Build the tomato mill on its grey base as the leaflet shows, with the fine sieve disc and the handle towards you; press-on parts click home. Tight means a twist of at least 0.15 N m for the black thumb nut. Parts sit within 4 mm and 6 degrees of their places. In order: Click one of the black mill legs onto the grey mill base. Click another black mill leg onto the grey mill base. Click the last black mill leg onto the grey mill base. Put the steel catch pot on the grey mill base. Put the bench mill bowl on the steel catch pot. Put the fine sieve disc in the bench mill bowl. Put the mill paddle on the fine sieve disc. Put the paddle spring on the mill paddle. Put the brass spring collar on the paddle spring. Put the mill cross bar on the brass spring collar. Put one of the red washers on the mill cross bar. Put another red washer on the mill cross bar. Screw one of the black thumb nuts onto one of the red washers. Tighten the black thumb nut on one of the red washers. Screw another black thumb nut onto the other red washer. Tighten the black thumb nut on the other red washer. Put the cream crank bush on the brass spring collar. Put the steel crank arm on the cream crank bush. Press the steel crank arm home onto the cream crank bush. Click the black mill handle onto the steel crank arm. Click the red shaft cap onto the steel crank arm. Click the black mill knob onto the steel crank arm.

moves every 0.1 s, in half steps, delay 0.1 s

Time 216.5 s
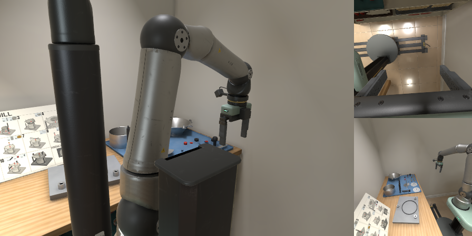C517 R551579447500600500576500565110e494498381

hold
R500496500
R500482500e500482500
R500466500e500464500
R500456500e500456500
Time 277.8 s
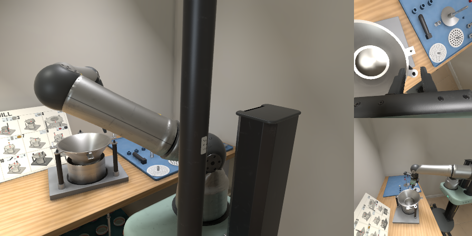C517 R438586484520596521593475526030e439519384

R595520529486496512500e526452561
R595526529486498512500e526458570
R592532528486498512500e527464576
R589542528488498511500e527472584
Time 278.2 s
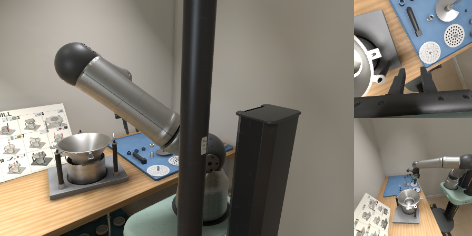C517 R460591491510599511594488531030e445509400

R583552524487496510500e524482587
R572564521489496509500e517498587
R558578518492498507500e511514584
R536588512496500505500e501526571
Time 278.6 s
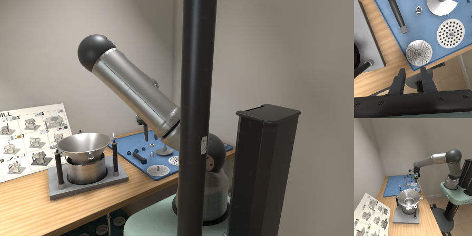C517 R477605496502600502594498534030e450508420

R517590506e490536556
R507574501500500500500e488532536
R502550499e492524523
R500524500
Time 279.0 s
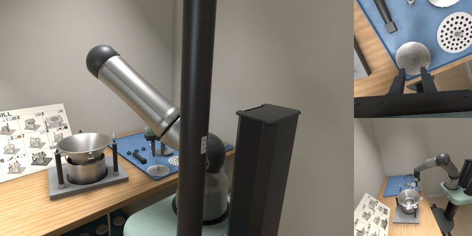C517 R481623497500600500594500534030e448515429

R500508500
hold
hold
R500502500
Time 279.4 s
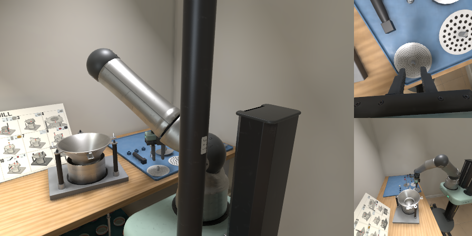C517 R481625497500600500594500534030e448516429

R501510502
R501528502
R499546503
R498548501
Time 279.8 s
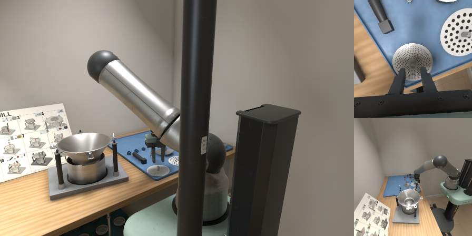C517 R481631497500600500594500534030e447519433

R500540500e492526518
R500530500e494522513
R500520500e496514509
R500510500
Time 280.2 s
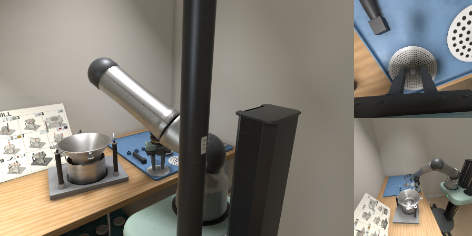C517 R481638497500600500594500534030e446523436

hold
hold
R500498500500500500470
hold
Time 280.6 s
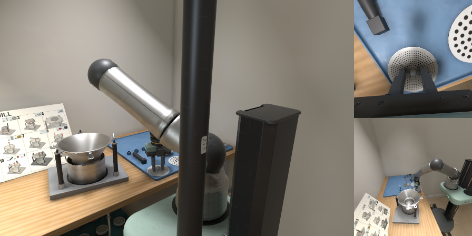C517 R481638497500600500594500534025e445523436

R500500500
hold
hold
hold
R502478499
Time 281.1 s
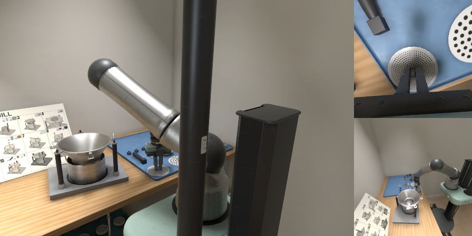C517 R481638497500600500594500534011e445523436

R502452499
R500428500e512462468
R498410501e513456458
R497400499e516452454
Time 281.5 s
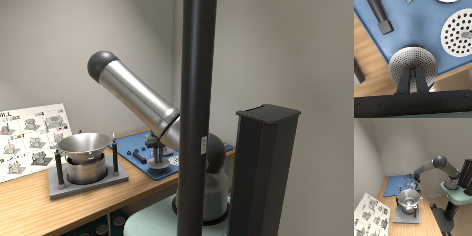C517 R481623497500600500594500534011e448515429

R495398498e516456454
R479402496e513462449
R463408491e510468444
R445418485e504478442
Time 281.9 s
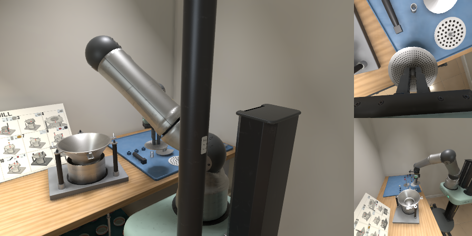C517 R477601496500600500594500534011e451506417

R430430482e498488444
R418442482e494496448
R412452479e492500454
R408462476498502501500e491506459
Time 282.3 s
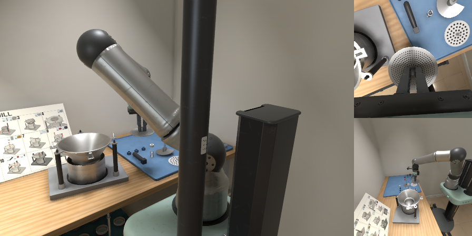C517 R459587492500600500594499534011e450504405

R407468477e488510463
R404474476e487514468
R403480475e484516472
R401488476500502500500e483520478
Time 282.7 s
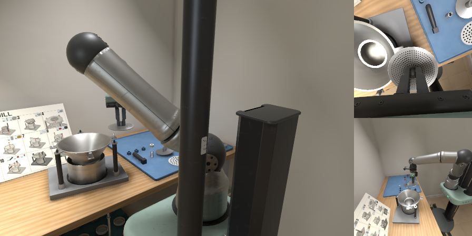C517 R438581486500600500594500533011e447507398

R401496476e481524483
R404510476e477530488
R407526477e474534491
R420552481e473538497
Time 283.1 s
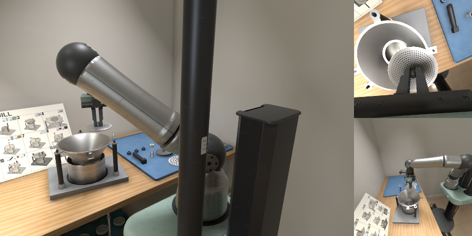C517 R416583481501600500595499532011e441514395

R440574483e473542497
R466586492e474544499
R486586496e478538501
R497568499501502502500e485528502
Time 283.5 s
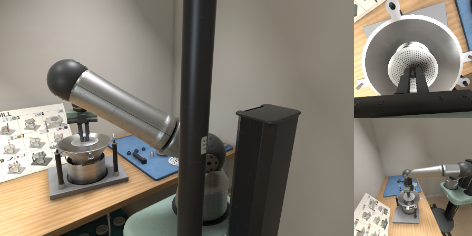C517 R407601478501600500595500532011e436524395

R501546502
R501522502500500500500
R500506500
hold
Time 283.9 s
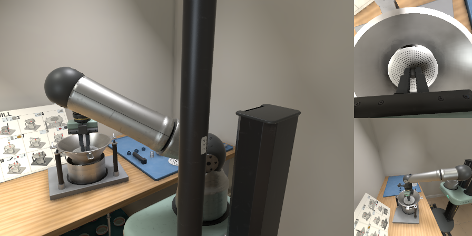C517 R407607478500600500595500531011e434526395

hold
hold
R501504502
R501508502
R501510502
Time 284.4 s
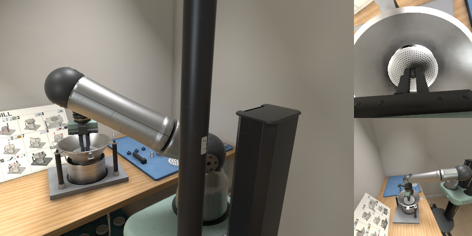C517 R407608479500600500595500531011e434527396

R500508500
R500508500
R500510500
R502510499
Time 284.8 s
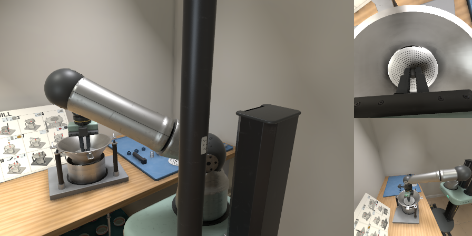C517 R407610479500600500595500531011e434527396

R502508499
R500508500
R500508500
R500508500
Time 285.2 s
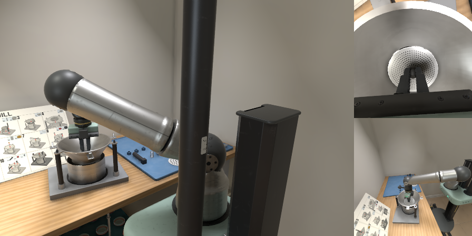C517 R407612479500600500595500531011e433528396

R500508500
hold
hold
R500500500500500500513
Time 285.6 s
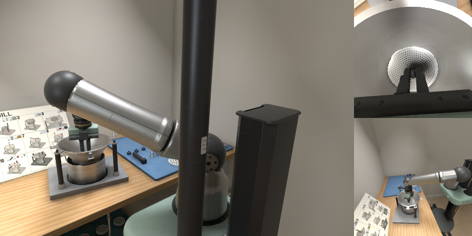C517 R407613479500600500595500531011e433529396

hold
hold
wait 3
R500476500
R500450500e509482492
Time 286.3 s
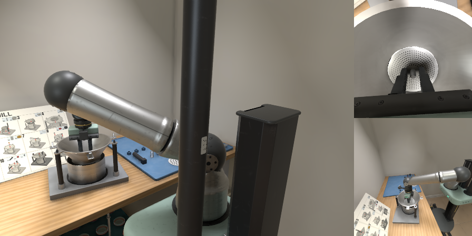C517 R407613479500600500595500531024e434527396

R507424505e513472495
R514410513e521460504
R536414530e524458518
R556430546500500500506e522466531
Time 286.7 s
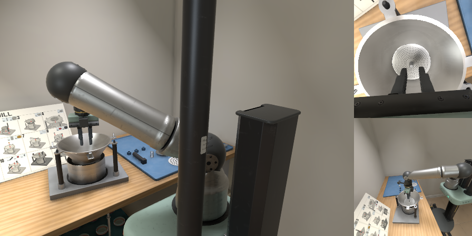C517 R410595481500600500595500531024e438520397

R569452560e517474543
R577470567e515480551
R581484569e514488557
R582494568e514494561
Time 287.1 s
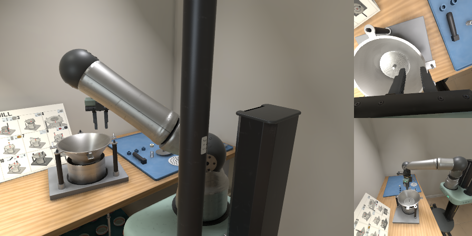C517 R426586495500600500595500531030e442515408

R582502568e515496563
R583506570e517500566
R581510569e518504568
R581512569e519508570
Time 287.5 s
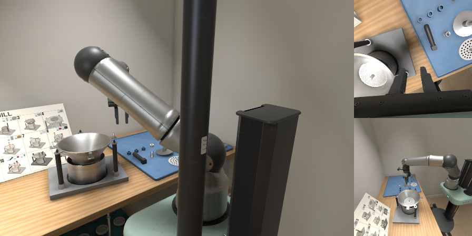C517 R444586510500600500595500531030e446515423

R581512569e523510572
R582514571e525514573
R581518569e529518576
R580520567e533520574
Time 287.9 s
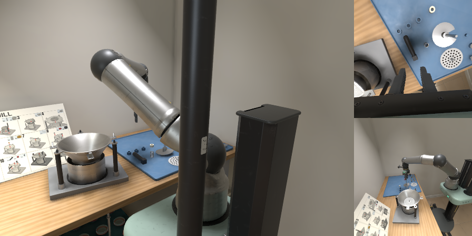C517 R463589526500600500595500531030e451518440

R579526566e534524573
R575536563e534530573
R567552557e530536566
R553564546
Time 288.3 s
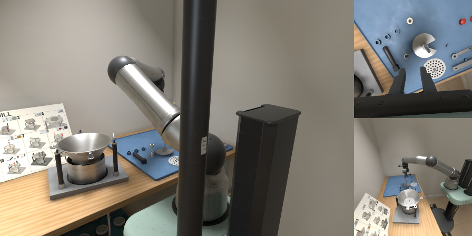C517 R480596540500600500595500531030e459525456

R532558528
R513542511
R504524502
hold
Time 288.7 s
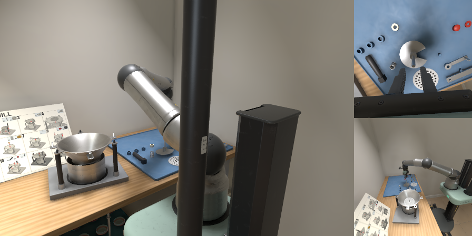C517 R486608546500600500595500531030e461530461

hold
hold
R500514500
R500530500
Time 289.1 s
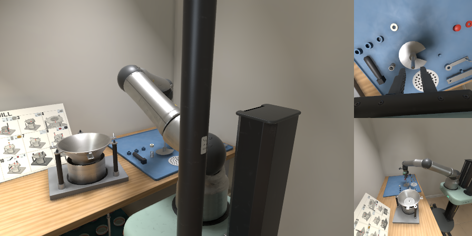C517 R486609546500600500595500531030e461530461

R498550501e493528508
R499562503e493534511
R501558502e495530512
R500546500e496524509
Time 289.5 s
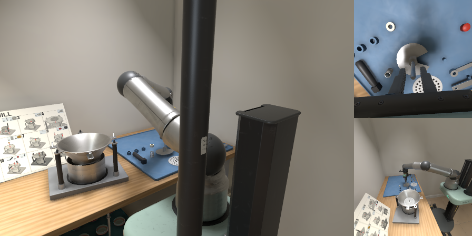C517 R486621546500600500595500531030e460536464

R499534498
R500522500
R502510499
R500504500
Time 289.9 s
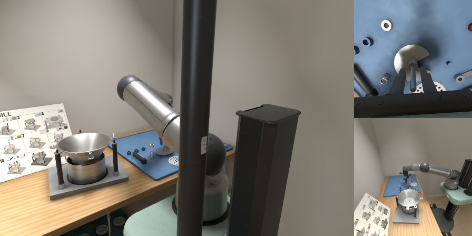C517 R486627546500600500595500531030e460539464

hold
R500500500500500500470
hold
hold
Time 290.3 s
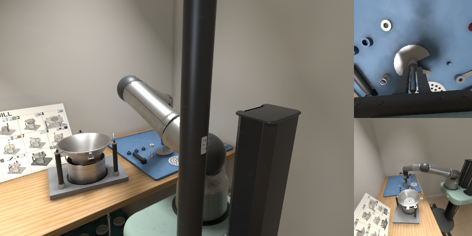C517 R486627546500600500595500531009e459539464

hold
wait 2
R500478500
R499452498
R492426493
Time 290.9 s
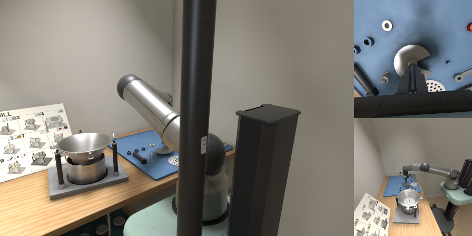C517 R486622546500600500595500531009e460536463

R483412487e493458472
R469410474500502500500e484458459
R458416462500504500500
R447424454499504498500
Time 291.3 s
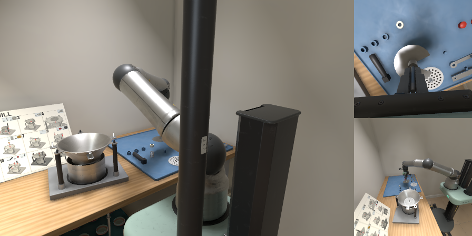C517 R479603540500600501595500530009e457526454

R442434450497506499500
R435442447498506501500e473470437
R433446443500504500500e473474432
R430452441500504500500e477474430
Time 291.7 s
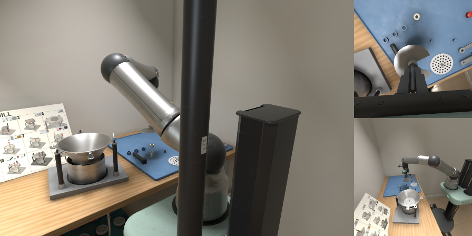C517 R465589528500600500597500526009e451518440

R431456440500506500500e479478434
R429460439498506501500e481480435
R426464438498506501500e484484435
R428466437499506498500e487488436
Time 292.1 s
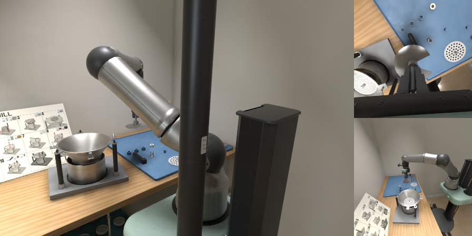C517 R449580515500600500598500521009e447513424

R427466436499506498500e488490438
R425468437500506500500e489492440
R425472437500504500500e490496441
R424478435498504501500e490500446
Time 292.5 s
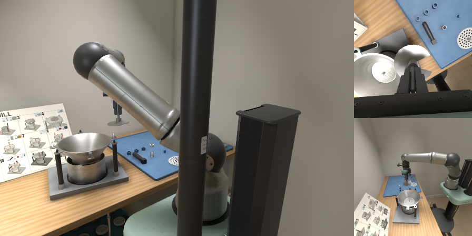C517 R433573500501600500598499517009e444512410

R423484433498506501500e491504448
R421496434500506500500e489508449
R425510437500506500500e487514452
R433534443500506500500e484522459
